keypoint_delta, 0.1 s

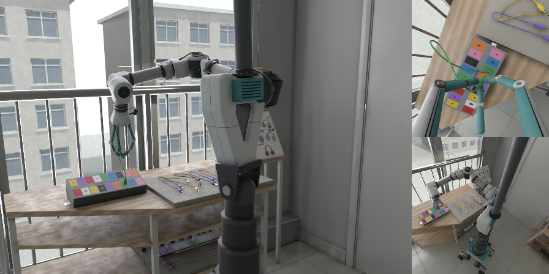R -367 332 1435, -13 94 30, 44 33 -83, 8, tips 0 -10 199, 12 8 200, -7 4 199. Base. Camera 533, 0 18 98, 100 1 0

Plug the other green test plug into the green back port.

R490508506466492496453489509t500509497i487492495m512493495 B500500500
